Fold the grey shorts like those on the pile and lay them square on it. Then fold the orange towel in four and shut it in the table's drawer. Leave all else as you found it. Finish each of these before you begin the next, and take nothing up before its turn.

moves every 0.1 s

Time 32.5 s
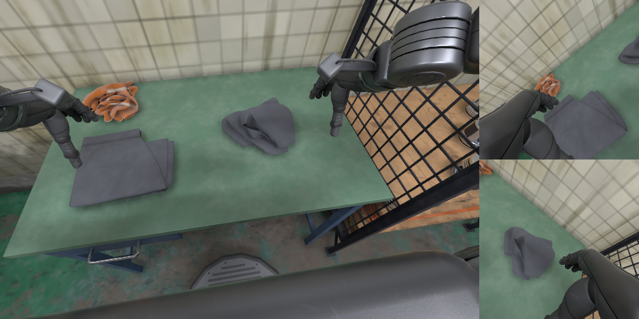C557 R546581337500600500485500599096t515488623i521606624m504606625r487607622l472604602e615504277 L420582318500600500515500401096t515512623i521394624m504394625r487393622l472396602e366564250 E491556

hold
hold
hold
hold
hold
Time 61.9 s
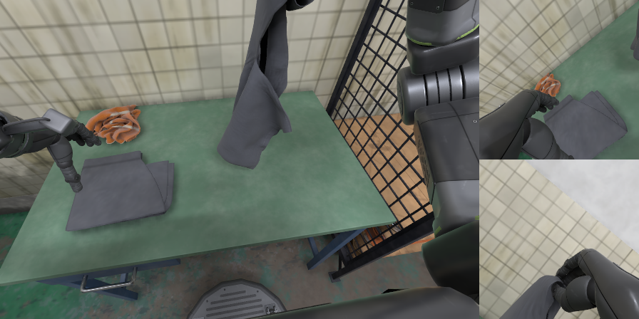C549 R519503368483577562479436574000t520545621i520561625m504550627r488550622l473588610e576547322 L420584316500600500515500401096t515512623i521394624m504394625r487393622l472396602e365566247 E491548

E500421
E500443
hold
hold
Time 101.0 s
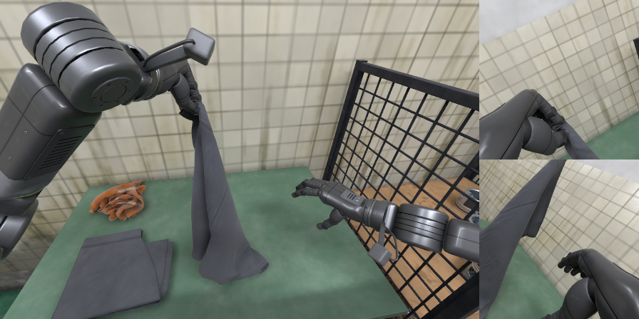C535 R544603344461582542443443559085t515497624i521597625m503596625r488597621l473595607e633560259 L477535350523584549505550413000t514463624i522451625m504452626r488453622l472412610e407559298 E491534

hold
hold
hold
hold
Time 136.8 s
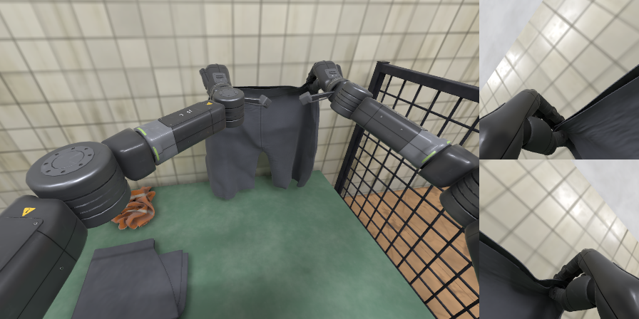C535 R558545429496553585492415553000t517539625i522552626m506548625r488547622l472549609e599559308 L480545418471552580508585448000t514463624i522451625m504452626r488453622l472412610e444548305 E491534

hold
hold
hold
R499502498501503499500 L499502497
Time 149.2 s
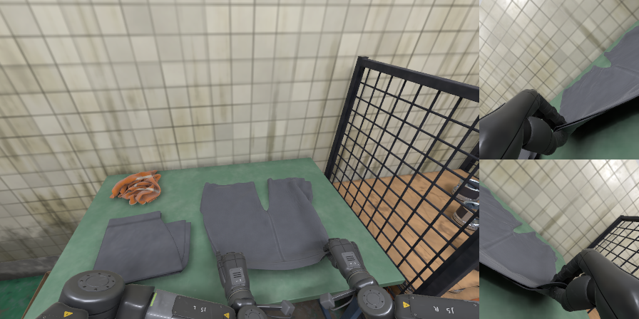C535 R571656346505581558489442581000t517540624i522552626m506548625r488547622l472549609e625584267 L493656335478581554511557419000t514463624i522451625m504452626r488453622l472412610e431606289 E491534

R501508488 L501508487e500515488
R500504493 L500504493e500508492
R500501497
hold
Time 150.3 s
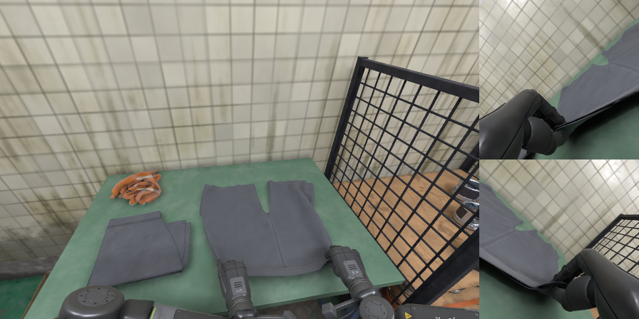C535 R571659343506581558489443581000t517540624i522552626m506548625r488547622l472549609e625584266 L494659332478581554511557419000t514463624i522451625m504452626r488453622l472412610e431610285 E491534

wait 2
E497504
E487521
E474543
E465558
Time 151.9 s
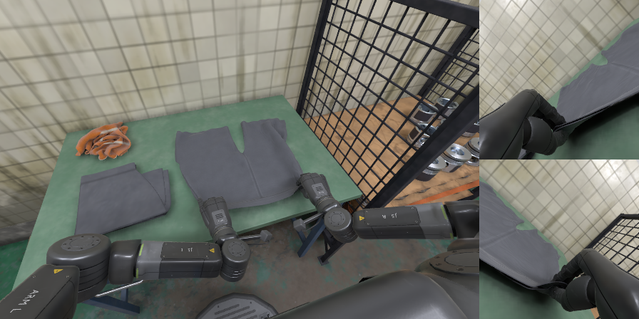C549 R553655356496582558477443579000t517540624i522552626m506548625r488547622l472549609e618579288 L478654333472582550524556421000t514463624i522451625m504452626r488453622l472412610e423605277 E483549

R500505497496499500500 L499506498497501496500
R501504497496499500500 L500505498497501497500
R501502498 L500503498498501498500
L499501498499501499500
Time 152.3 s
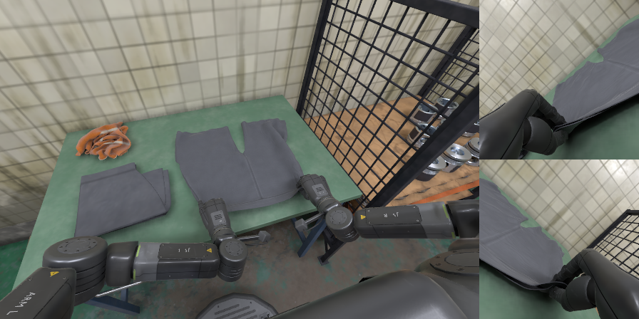C549 R553656355496584554476447581000t517540624i522552626m506548625r488547622l472549609e618579288 L479656332475584548525553419000t514463624i522451625m504452626r488453622l472412610e422606276 E483549

hold
hold
hold
Rt503538479 L499500500t506463480
Rt502527486i497484492m499496496r499505500l499505500 Lt505473487i498513493m500505495r499496500l500504501
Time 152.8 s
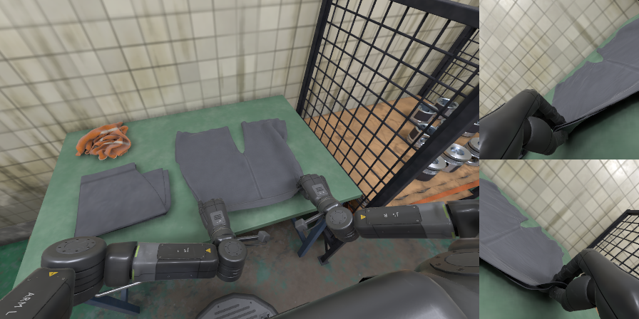C549 R553656355496584554476447581000t517540624i522552626m506548625r488547622l472549609e618579288 L478657332475585547524553419000t514463624i522451625m504452626r488453622l472412610e421606276 E483549

Rt499505496i499501498m498509499r500510500l499513501 Lt503493496i499494500m500491498r499486500l501510501
Rt498489500i499513500m499514500r499522502l499518500 L500499499t502509500i500485500m500483499r499484500l502516500
Rt497484501i497516500m499513500r500516501l501515500 Lt503513501i501483500r500486500l502513499
Rt499482502i497515499m500514501r500511499 Lt501516502i501484499m500486500r500494500l500506498
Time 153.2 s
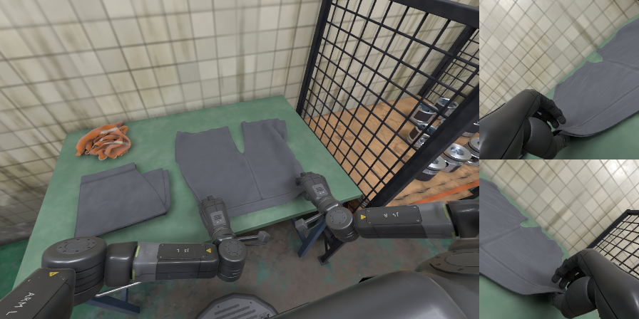C549 R553656355496584554476447581019t515530624i522565626m504562625r487566623l471567610e618579288 L479657332475585547524553419019t515470624i521436625m504436625r487437622l474430611e422606276 E483549

Rt499492500i498506499m500508500l501505499 Lt500507501i500493500m500494500r500495500l500503498
Rt500499500i499501500m500504501 Li500499500m500498500r500496500l499500499
Ri501498500 Lt500499500
Rm500499500
hold
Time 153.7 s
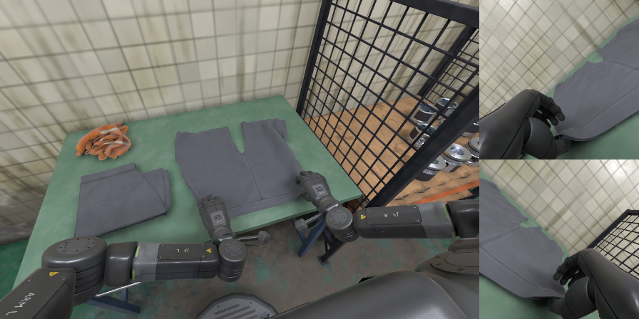C549 R553656355496584554476447581026t515526624i521567625m504567625r487568621l472570609e618579288 L479657332475585547524553419027t515474624i521432625m504432625r487433622l473430609e422606276 E483549

hold
hold
hold
L500500501
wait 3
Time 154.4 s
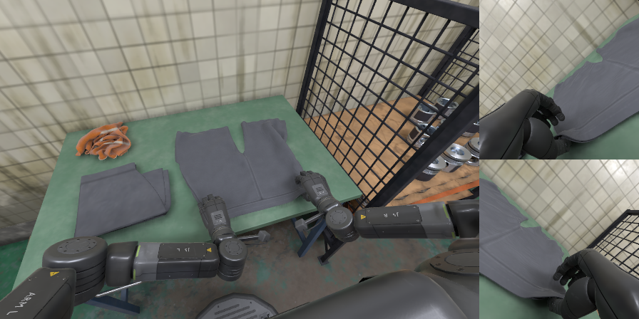C549 R553656355496584554476447581026t515526624i521567625m504567625r487568621l472570609e618579288 L479657333475585547524553419027t515474624i521432625m504432625r487433622l473430609e422606276 E483549

R500499496499499501500t500494500i500506500m500506500r500506500l500506500 L500499496501500499500t500506500i500494500m500494500r500493500l500493500
R502499492499499502500t500493500i500507500m500507500r500507500l501507500 L501499491501501498500t500507500i500493500m500493500
R504499486499498503500t500494500 L502498485501502497500
R505498482499497504500 L503497481501502497500
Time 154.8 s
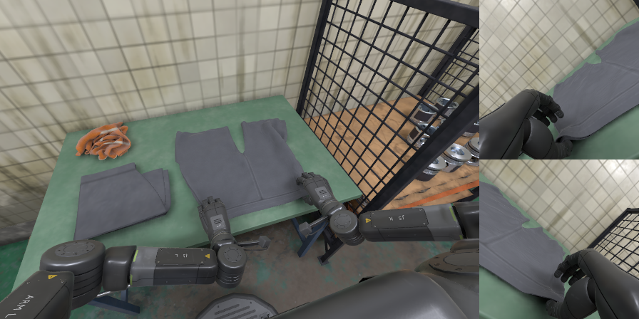C549 R554656351492585553476447581039t515520624i521574625m504574625r487575621l473577609e620577286 L480656329479585549524553419040t515480624i521426625m504426625r487426622l472424609e421607275 E483549

R506496480498497505500 L504496478501503496500e493511485
R506495480498497505500 L504494479501503495500e492515480
R505491483496497503500 L503491482499502496500e492514481
R504487485494498500500 L503486485496501497500e495511484
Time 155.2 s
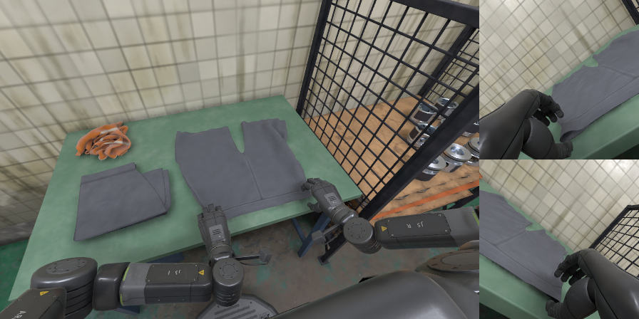C549 R557654343485586548475449583040t515519624i521574625m504574625r487575621l473577609e623571283 L482654321485586549525551418040t515481624i521425625m504426625r487426622l472424609e417611268 E483549

R502482489494500499500 L502482489495500498500e497508487
R501480492495500498500 L502480492495500498500e499504494
R501479495495500498500 L500480495495500498500
R500478498494500498500 L500479498494500498500
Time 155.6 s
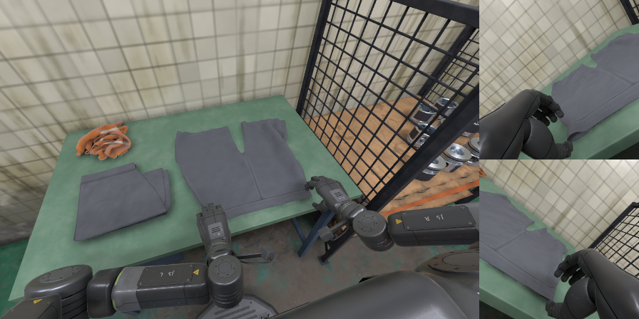C549 R558646340487590542474457586040t515519624i521574625m504574625r487575621l473577609e626562281 L483646317488590542526544414040t515481624i521425625m504426625r487426622l472424609e416613265 E483549

R499477502493500498500 L499478501493500498500
R498477504491500497500 L499478503491500498500
R498478505491500497500 L497478505491500497500
R497478506491500497500 L497477507492500497500e499490511
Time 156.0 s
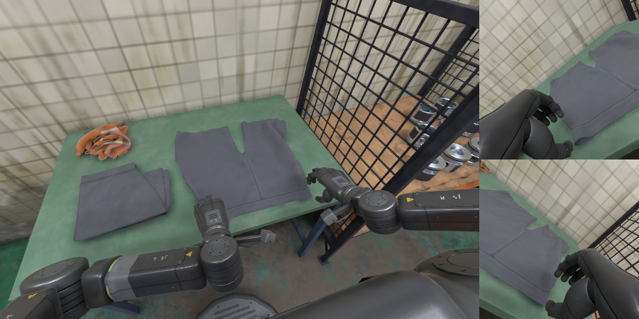C549 R558637341491595531473468591040t515519624i521574625m504574625r487575621l473577609e627554279 L483637318491595531527532409040t515481624i521425625m504426625r487426622l472424609e416611268 E483549

R496478508492500498500 L496478508492500498500e500489512
R496478509493500498500 L496478509492500498500e501489513
R496479509493500498500 L497480509493500498500e500487514
R497480509493500498500 L497480509494500498500e500487514
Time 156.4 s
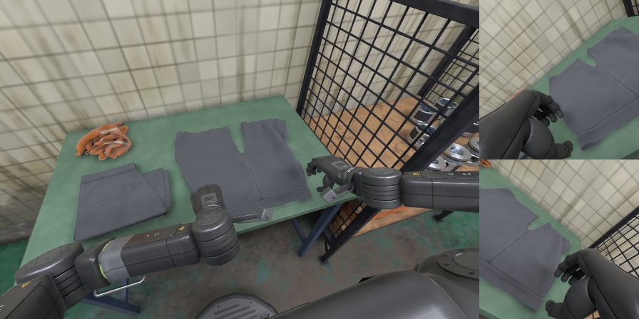C549 R557629344494598520472479594040t515519624i521574625m504574625r487575621l473577609e628551278 L482629322494598521528522407040t515481624i521425625m504426625r487426622l472424609e416607273 E483549

R497483508495500498500 L497484507495500498500e501490511
R497489505497500499500 L497489505
R497494502 L498494502499500499500
R499497500499500500500 L499497500
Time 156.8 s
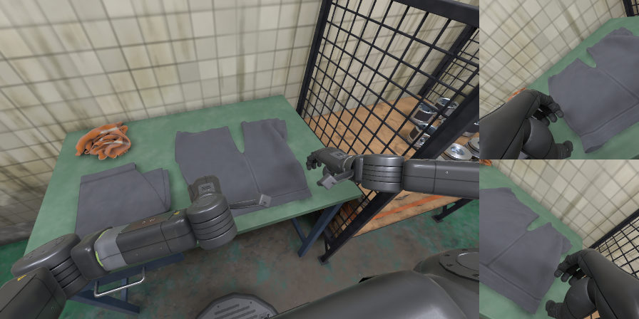C549 R556625346495598517471483594040t515519624i521574625m504574625r487575621l473577609e628550278 L481625323495598517528518406040t515481624i521425625m504426625r487426622l472424609e415603275 E483549

hold
hold
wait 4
R499500500
hold
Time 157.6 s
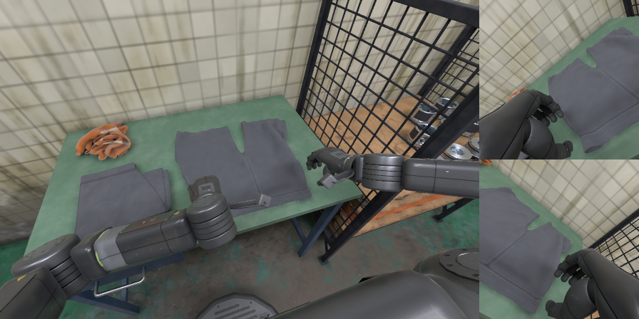C549 R556625346495599516471483594040t515519624i521574625m504574625r487575621l473577609e628550278 L481625323495598517528518406040t515481624i521425625m504426625r487426622l472424609e415604275 E483549

hold
hold
R496496499500497500500t500498500i500502500m500502500r500502500l500502500 L494497503499500500500t500502500i500498500m500498500r500497500l500498500
R493494498500493499500 L488495506499501500500
R489491498500489499500 L481493510500502500500l500498500
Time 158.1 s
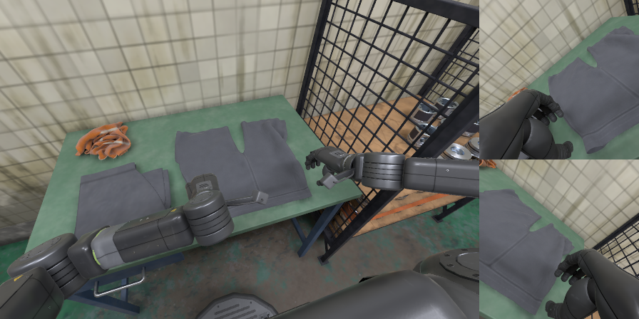C549 R555624346494599516467483593042t515518624i521575625m504576625r487576621l473578609e628550278 L479624324495599516528517405043t515482624i521424625m504424625r487424622l472422609e414603275 E483549

R487489498500487498500 L477491512500503500500
R485488498499485498500 L474490514499503500500
R485488497499484498500 L473490515499503500500
R485488497499484499500 L474490515499503500500
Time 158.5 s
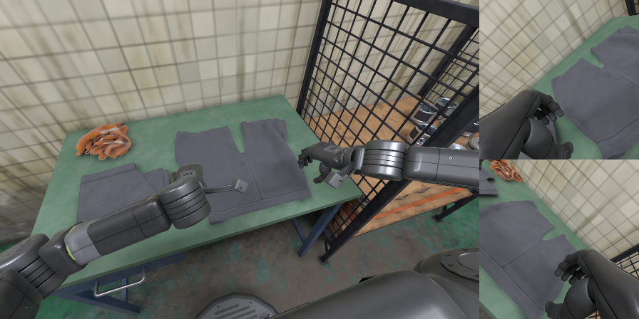C549 R550620345494599514449485585043t515518624i521576625m504576625r487577621l473579609e628550278 L470621330496599516524516404044t515483624i521424625m504424625r487423622l472421609e405599273 E483549

R486488497499485499500 L474489515499503500500
R485487497499484498500 L473490514499503500500e479485495
R485487497500484498500 L473490514499503499500
R485488497500484498500 L473489515500503499500
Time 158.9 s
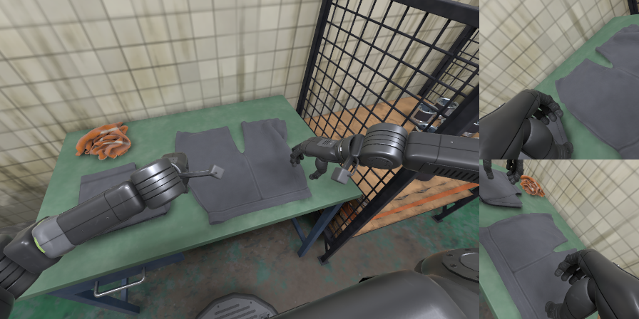C549 R544616344494599511431488571044t515518624i521576625m504576625r487577621l473579609e627551280 L459617336497599514520515403044t515483624i521424625m504424625r487423622l472421609e396594271 E483549

R485489497499484498500 L474490514500503500500
R485488497499484498500 L474490514500503500500
R485487497499484499500 L474490514499503500500
R486487497499484499500 L474490514499503500500
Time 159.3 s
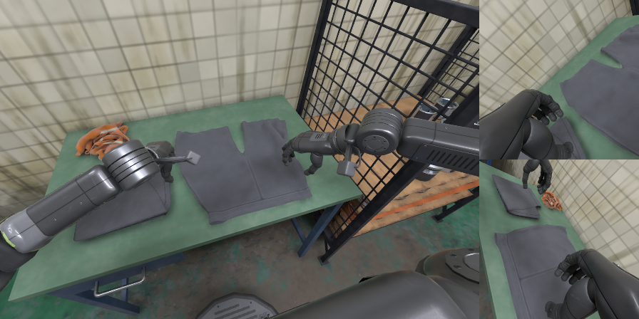C549 R538611343494599509417490554044t515518624i521576625m504576625r487577621l473579609e626555283 L449613342497599513515514402044t515483624i521424625m504424625r487423622l472421609e390589268 E483549

R485488497499485498500 L474489514499503500500
R485488497500484498500 L473490514
R485488496500484499500 L473490514500503499500
R485488496499484499500e491508516 L474490514499503499500
